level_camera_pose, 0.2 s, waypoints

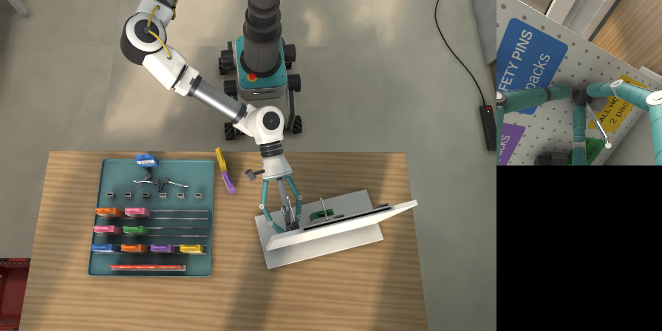R 107 987 128, 21 38 -90, -8 93 37, 21, tips 0 -17 199, 15 8 200, -14 8 199. Base. Camera 1139, 0 95 30, 100 0 0
R527747282521538410492593537021t500500500i500500500m500500500 B500500500

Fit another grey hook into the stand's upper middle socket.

R522739292513545412501589546027t500496500i503502500m497502500 B500499500
